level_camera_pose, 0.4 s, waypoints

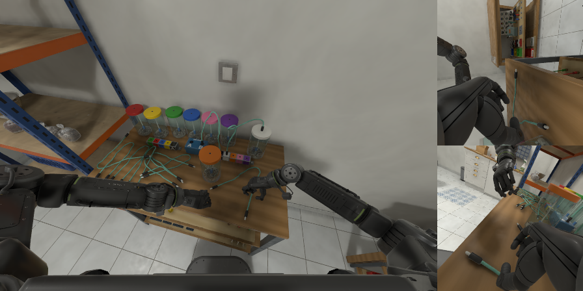R 140 608 242, -16 95 -28, -93 -5 35, 16, tips 14 20 90, 14 59 91, 6 37 63, -8 34 55, -18 33 50. L -60 581 237, 35 69 63, -88 0 48, 16, tips 14 -20 90, 14 -59 91, 5 -37 62, -8 -34 55, -18 -33 50. Base. Head 0 49. Camera 673, 0 75 66, 100 0 0
R535652311484595472407495535016t500500500i500500500m500500500r500500500l500500500 L485645309535569563412500548016t500500500i500500500m500500500r500500500l500500500 B500500500 E500500

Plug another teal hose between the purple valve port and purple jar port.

R532662305481588455408500538016l500500499 L485645309535570562413500550016t500501500r500500499 E501500
